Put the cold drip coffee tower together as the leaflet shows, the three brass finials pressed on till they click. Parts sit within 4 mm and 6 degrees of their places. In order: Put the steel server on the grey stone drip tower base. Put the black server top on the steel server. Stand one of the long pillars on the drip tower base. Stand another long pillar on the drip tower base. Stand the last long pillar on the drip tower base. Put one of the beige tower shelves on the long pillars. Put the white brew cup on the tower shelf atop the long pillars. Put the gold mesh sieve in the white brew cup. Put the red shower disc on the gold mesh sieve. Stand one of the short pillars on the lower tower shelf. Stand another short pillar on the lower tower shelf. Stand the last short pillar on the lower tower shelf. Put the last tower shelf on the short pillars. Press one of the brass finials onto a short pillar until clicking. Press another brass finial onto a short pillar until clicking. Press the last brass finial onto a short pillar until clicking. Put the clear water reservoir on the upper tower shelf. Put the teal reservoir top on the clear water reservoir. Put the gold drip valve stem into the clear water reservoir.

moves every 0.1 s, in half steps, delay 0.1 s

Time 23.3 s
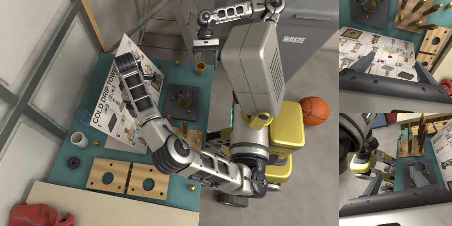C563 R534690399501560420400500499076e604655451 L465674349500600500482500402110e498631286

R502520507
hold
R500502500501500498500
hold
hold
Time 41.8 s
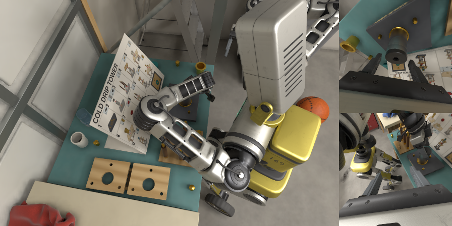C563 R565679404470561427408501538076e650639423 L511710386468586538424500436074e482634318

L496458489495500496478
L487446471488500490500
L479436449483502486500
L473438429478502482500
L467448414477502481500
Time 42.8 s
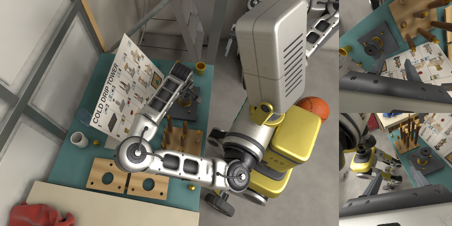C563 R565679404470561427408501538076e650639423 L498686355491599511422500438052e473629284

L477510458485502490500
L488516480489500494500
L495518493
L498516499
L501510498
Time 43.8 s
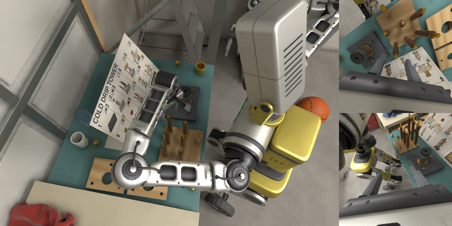C563 R565679404470561427408501538076e650639423 L493690346500600500421500438052e471634277

L499532502
L497554500
L498568499e492524506
L500572500
L500566500500500500500
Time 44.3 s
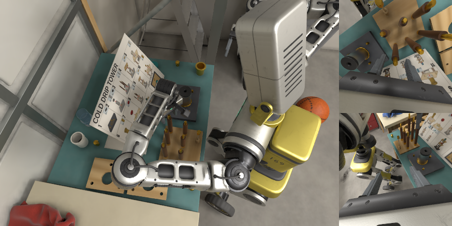C563 R565679404470561427408501538076e650639423 L493702346500600500421500438052e469638278

L500550500
L500532500
L500516500
hold
hold
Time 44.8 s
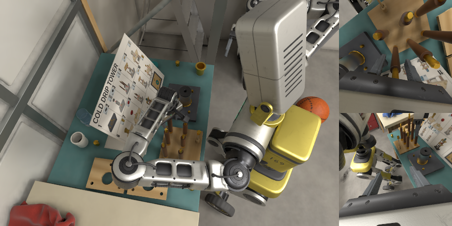C563 R565679404470561427408501538076e650640423 L493712346500600500421500438052e468644279

L500498500500500500460
L500498500500500500460
L500500500500500500463
L500500500
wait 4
L500484500
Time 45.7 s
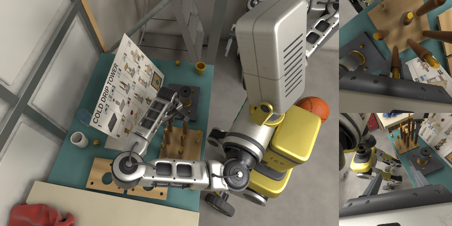C563 R565679404470561427408501538076e650640423 L493712346500600500421500438021e468644279

L500466500
L501452506
L501446514
L502444535e512468533
L505446561e514468555
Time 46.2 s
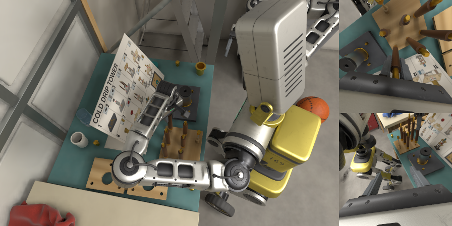C563 R565679404470561427408501538076e650640423 L493703347500600500421500438021e469640279

L504454583e518474576
L504462596
L505476602
L506488603
L509502593
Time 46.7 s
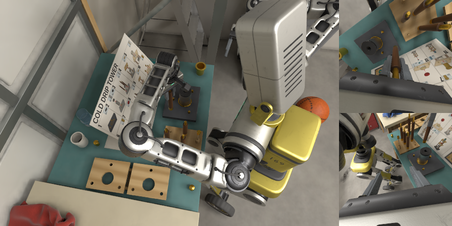C563 R565679404470561427408501538076e650640423 L494691369500600499421500438021e474634300

L512512580
L510522554
L506528531
L500528513
L499524504
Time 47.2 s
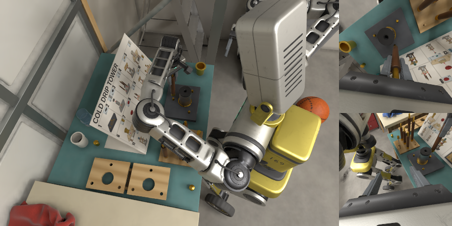C563 R565679404470561427408501538076e650640423 L497695388500600499421500438021e481638317

L500516500500498500500
L501510498
hold
L500502500
hold
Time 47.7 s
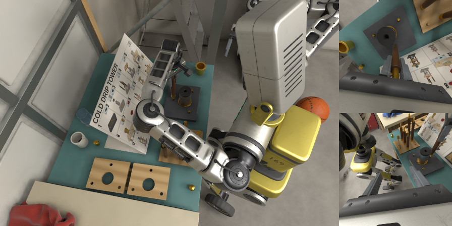C563 R565679404470561427408501538076e650640423 L497699388500600500422500438021e480640318

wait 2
L498504499
L498510499
L498512499
L500510500502500501500
L500510500
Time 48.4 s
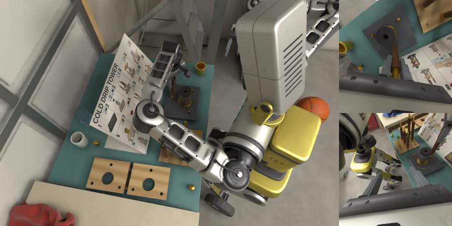C563 R565679404470561427408501538076e650640423 L497701388500600500422500438021e480641318

L500512500
L500512500
L500510500e502498501
L500510500
L500510500
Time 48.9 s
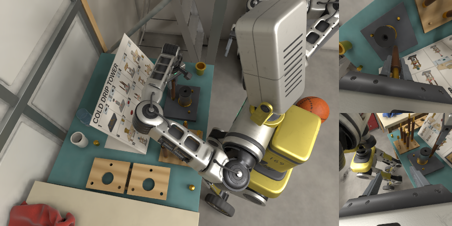C563 R565679404470561427408501538076e650640423 L496704388500600500422500438021e480641318

L500512500
L500512500
L500512500
L500510500
L500510500
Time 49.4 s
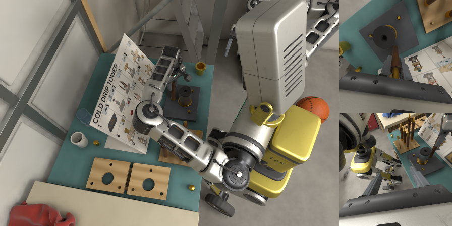C563 R565679404470561427408501538076e650640423 L496707388500600500422500438021e479643318

L500508500
hold
L500502500
hold
hold
L500502500500500500523
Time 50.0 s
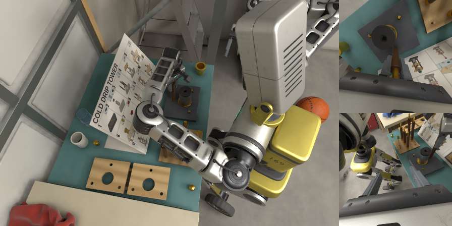C563 R565679404470561427408501538076e650640423 L496709388499600500422500438021e479644319

hold
hold
hold
L500492500
L500478500
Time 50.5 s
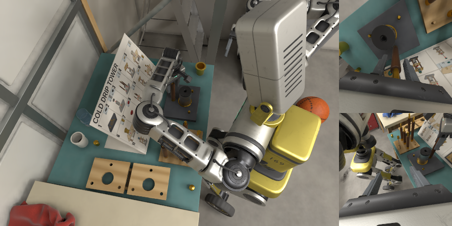C563 R565679404470561427408501538076e650640423 L497709388499600500422500438044e479644319

L500456500
L500432500
L500418497
L498420493
L496430479
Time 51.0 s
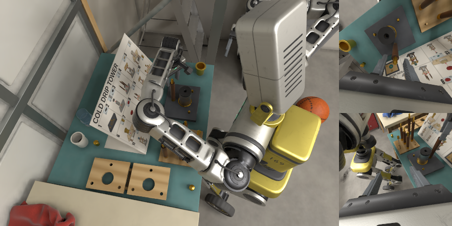C563 R565679404470561427408501538076e650640423 L496693388499600501422500438044e481638317

L495446459
L494460438500500500508e483472442
L490474417e475476423
L490486401e471486409
L491496394498502499500e472498402
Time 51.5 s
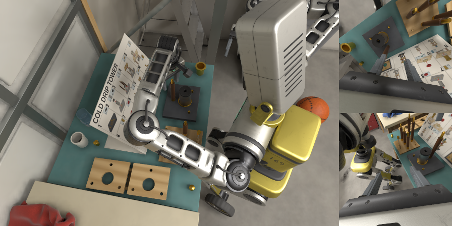C563 R565679404470561427408501538076e650640423 L495681372499600501422500438052e477630304

L491502394e477506399
L491510394e484512399
L490514396e490516399
L487514402e495520402
L488516413e501522413
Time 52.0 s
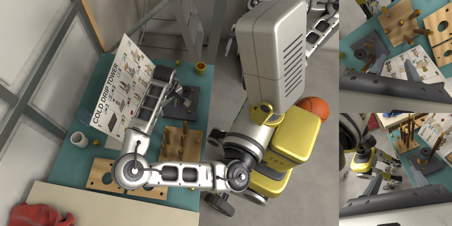C563 R565679404470561427408501538076e650640423 L492683343499600501421500438052e472632276

L492522434
L493524458
L495522481
L498518493498500499500
L501514498
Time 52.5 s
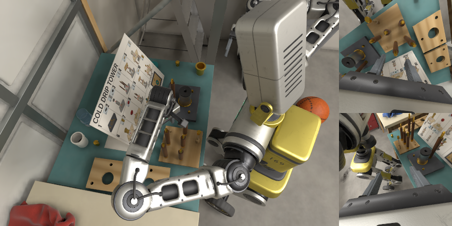C563 R565679404470561427408501538076e650640423 L490688330500600500421500438052e472637260

L500510500
hold
hold
hold
L500512500
L500530500
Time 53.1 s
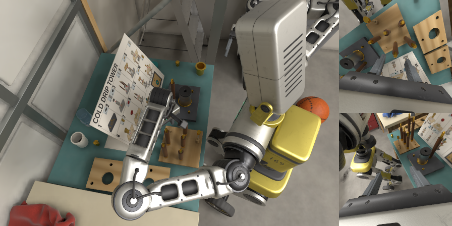C563 R565679404470561427408501538076e650640423 L490690330500600500421500438052e472638260

L500554500
L500570500
L502572501e492524506
L502564501
L500548500
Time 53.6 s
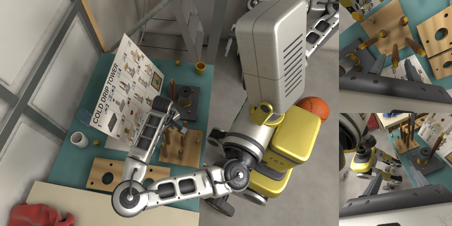C563 R565679404470561427408501538076e650640423 L490704330500600500421500438052e470644261

L500532500
L500516500
hold
hold
L500500500500500500460
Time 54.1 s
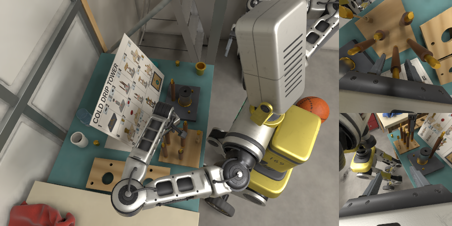C563 R565679404470561427408501538076e650640423 L490712330500600500421500438052e469647262

L500500500500500500460
L500500500500500500462
hold
hold
hold
L500482500
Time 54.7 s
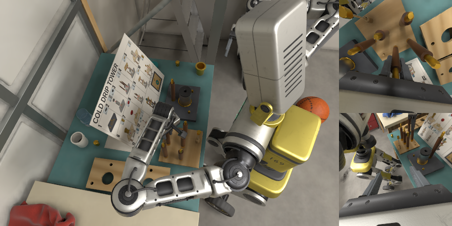C563 R565679404470561427408501538076e650640423 L490712330500600500421500438021e469647262

L500462500
L502440507
L506424515
L515418535e505452538
L524422556e506446562
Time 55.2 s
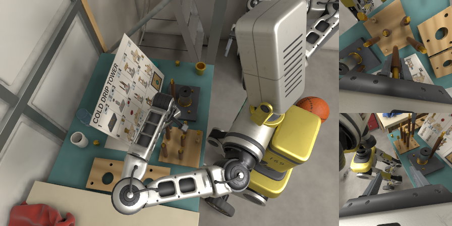C563 R565679404470561427408501538076e650640423 L491698333500600500421500438021e470642263

L530432574e508450582
L534440582e512458590
L537444587e519462593
L539448589e526464594
L540450590e533468592
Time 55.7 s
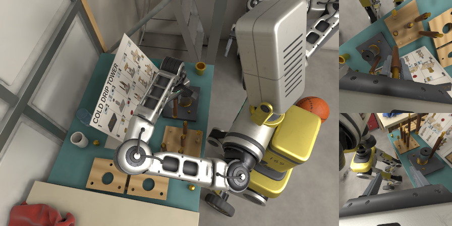C563 R565679404470561427408501538076e650640423 L500680354500600499421500438021e473629285

L542452591e539472591
L543466592e543480592
L545480596e549490592
L545500596e552502591
L545518594e553512587
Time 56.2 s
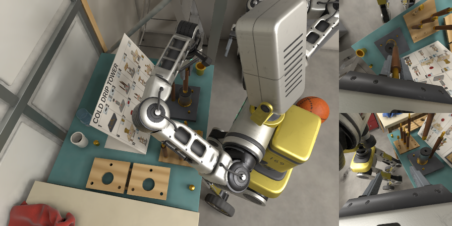C563 R565679404470561427408501538076e650639423 L512671380500600499421500438021e484623310

L538538580
L529556565
L520572548
L515584533
L506576518
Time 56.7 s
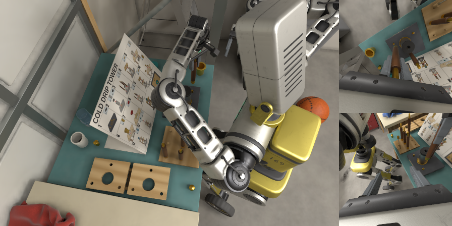C563 R565679404470561427408501538076e650640423 L521685398500600500421500438021e495630330

L502560507
L500542503
L500528500
L498518499500498500500
L498510499
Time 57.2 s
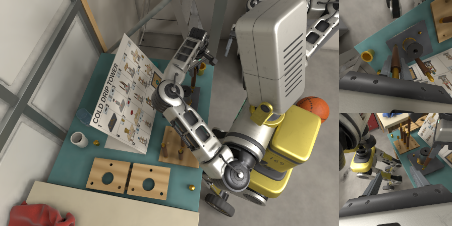C563 R565679404470561427408501538076e650640423 L522698399500600500421500438021e495637333

L500504500500500500500
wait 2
L500500500
hold
L500504500
L500510500
L500512500
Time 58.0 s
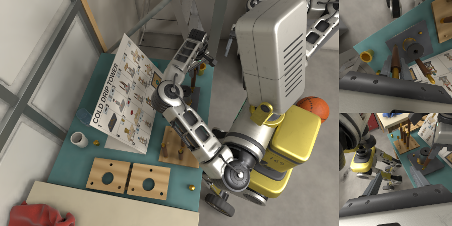C563 R565679404470561427408501538076e650640423 L521699399500600500422500438021e494638333

L501512498
L501510498500500503500
L500510500
L500510500500500500500
L500512500
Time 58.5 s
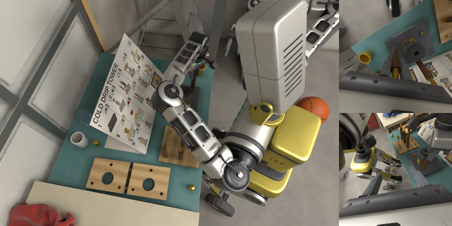C563 R565679404470561427408501538076e650640423 L522702399499600500422499438021e494639333

L499510502
L500510500
L500512500
L500512500
L500512500
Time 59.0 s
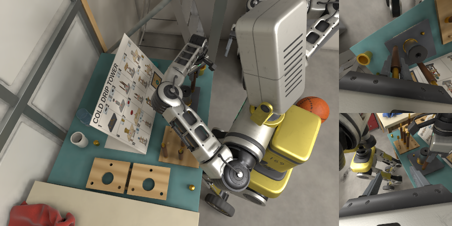C563 R565679404470561427408501538076e650640423 L522705399499600500422500438021e494641334

L500510500
L500510500
L500510500e502500501
Le503494500
hold
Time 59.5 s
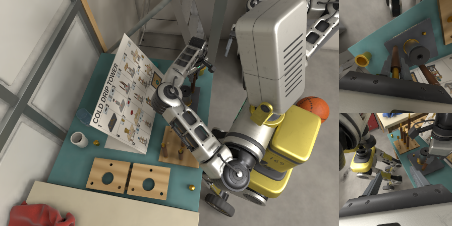C563 R565679404470561427408501538076e650640423 L522709400499600500422500438021e494642334

hold
L500500500500500500523
hold
hold
hold
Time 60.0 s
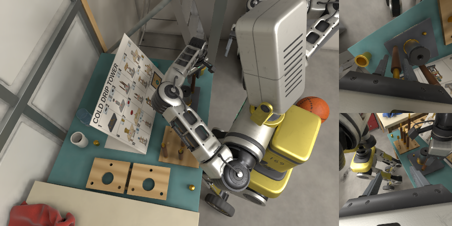C563 R565679404470561427408501538076e650640423 L522709400499600500422500438044e494641334

L500496500
L500482500
L500462500
L500438500
L498420499
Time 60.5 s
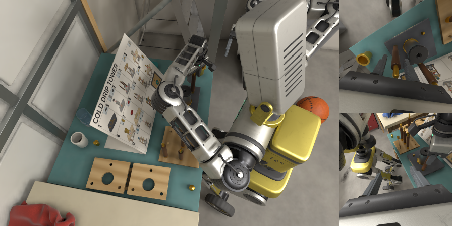C563 R565679404470561427408501538076e650640423 L522705399499600500422500438044e494639334

L498420493
L495430483
L487442466
L477454445
L470468423
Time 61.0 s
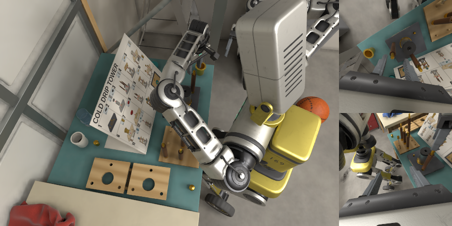C563 R565679404470561427408501538076e650640423 L520685396499600500422500438044e494630328

L464478408e449476414
L460490400e449484407
L460498400500502500508e454494405
L460502400e458502403
L460502400e465506401
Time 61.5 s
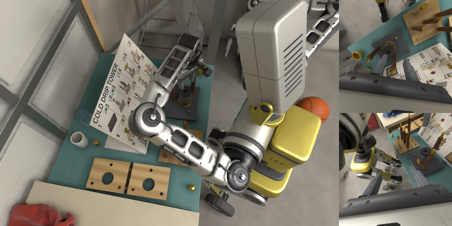C563 R565679404470561427408501538076e650640423 L510680371499600501421500438044e480625305

L459502399e471512399
L457502401e478516397
L456502402497500497500e485520395
L456504402e494526394
L457510401e501534392
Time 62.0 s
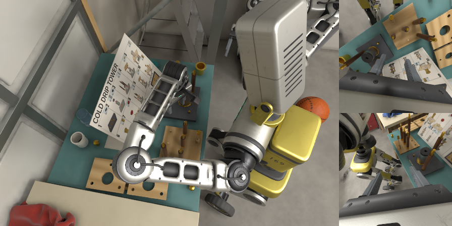C563 R565679404470561427408501538076e650639423 L499680344500600501421500439052e473629276

L459514402e508538395
L464520408e514540403
L471524422
L479528447
L487528469
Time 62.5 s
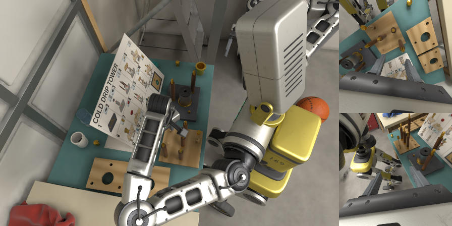C563 R565679404470561427408501538076e650639423 L489684319500600501421501439052e476639249

L494522485
L498516496
L500510500
hold
hold
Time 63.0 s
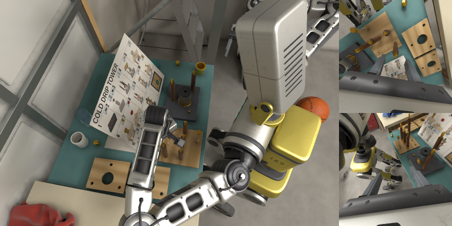C563 R565679404470561427408501538076e650639423 L487690315500600500421500439052e477644244

L499502502
L499514502
L500530500
L501554498
L500570500
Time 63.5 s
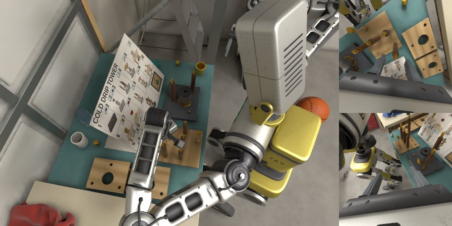C563 R565679404470561427408501538076e650639423 L487694315500600500421500439052e476645244

L500572500e496524499
L500566500e497518500
L500550500
L500532500
L500514500
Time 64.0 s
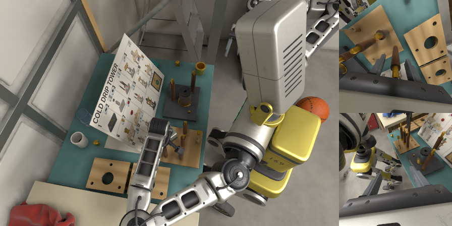C563 R565679404470561427408501538076e650640423 L487711315500600500421500439052e475651244

hold
L500500500
L500500500500500503460
L500500500499500502460
L500500500500500500462
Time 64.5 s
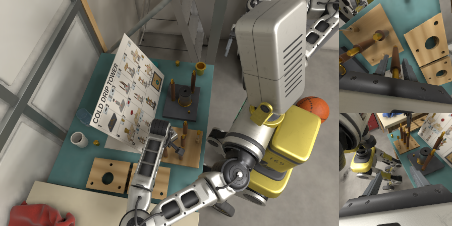C563 R565679404470561427408501538076e650640423 L487712315499600500421499439023e475652244

hold
hold
hold
L499484502
L500468500
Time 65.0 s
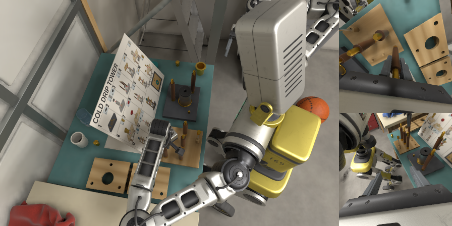C563 R565679404470561427408501538076e650640423 L487712315500600500421500439021e475652244

L500458503
L502454510
L510454529
L517456552
L522462575e477456585
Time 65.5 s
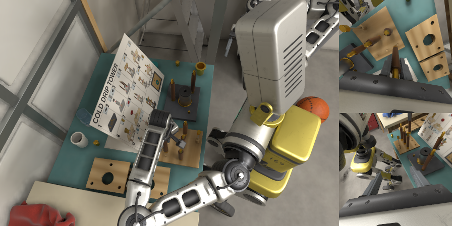C563 R565679404470561427408501538076e650640423 L489700319500600500421500439021e474647247

L529468588e480454600
L535472593e486460605
L538474593e496468606
L543476589e505472602
L549480589e513474601
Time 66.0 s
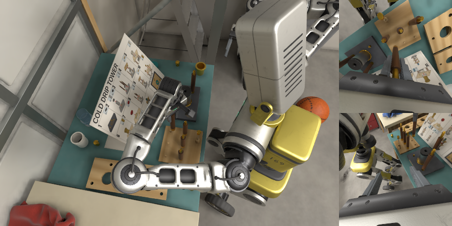C563 R565679404470561427408501538076e650640423 L498692344500600499421499439021e470636274

L554488586503498500500e520478602
L558498581e524486594
L557508570
L550518556
L532526537
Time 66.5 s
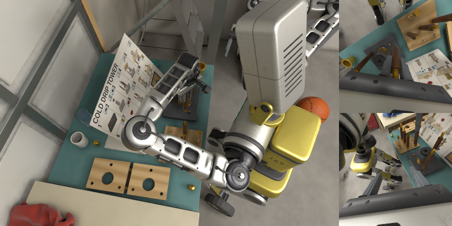C563 R565679404470561427408501538076e650640423 L513691365500600500422500438021e476631301

L518530520
L506526508
L502522501
L500516500
L500510500
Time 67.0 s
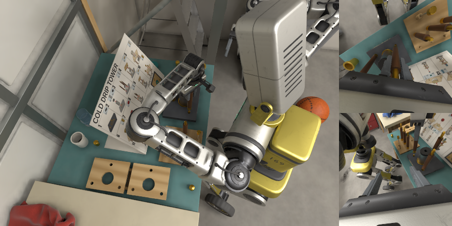C563 R565679404470561427408501538076e650640423 L516698369500600501422500438021e477634308

hold
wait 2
L500502500
L498506499
L498510499499500502500
L500512500
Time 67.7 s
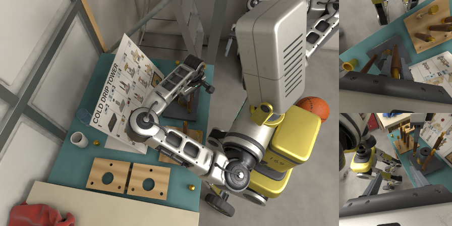C563 R565679404470561427408501538076e650640423 L516700369500600501422500438021e477635309

L501512498497500500500
L501512498
L500510500500500500500
L500510500
L500510500
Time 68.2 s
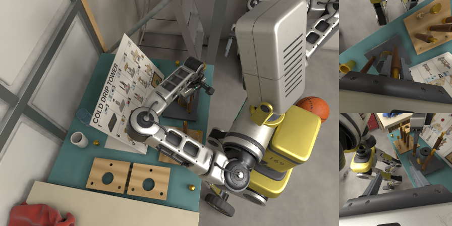C563 R565679404470561427408501538076e650640423 L516703369499600499422499438021e477637310

L500512500
L500512500
L500510500
L500510500
L498512499
